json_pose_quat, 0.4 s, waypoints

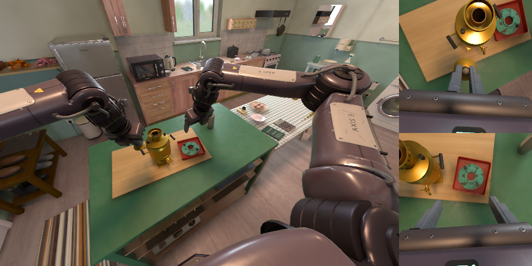R 576 -236 286, 37 6 -93, 16 -99 0, 87. L 574 20 293, 31 -16 -94, -46 -89 0, 12. Base. Camera 131 -39 682, 66 -33 -67, -44 -90 0
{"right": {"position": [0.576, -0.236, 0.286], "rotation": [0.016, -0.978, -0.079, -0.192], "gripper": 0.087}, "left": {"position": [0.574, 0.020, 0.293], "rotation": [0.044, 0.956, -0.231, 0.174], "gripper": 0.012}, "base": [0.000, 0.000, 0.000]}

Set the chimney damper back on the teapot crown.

{"right": {"position": [0.573, -0.246, 0.286], "rotation": [0.015, -0.979, -0.072, -0.192]}, "left": {"position": [0.650, -0.039, 0.291], "rotation": [0.047, 0.953, -0.240, 0.177], "gripper": 0.000}}
